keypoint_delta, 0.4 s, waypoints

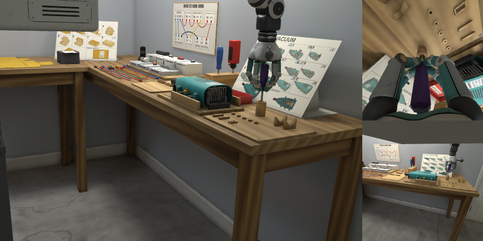R 280 219 1240, 1 100 5, -50 -4 87, 20, tips 0 -19 146, 16 -6 145, 9 14 145, -11 13 145, -18 -5 145. Base. Camera 1179, 1 27 96, 100 -4 0

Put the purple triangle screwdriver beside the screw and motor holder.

R500500500503500496498499504t500499500i501500500m500501500r499500500l500499500 B500500500
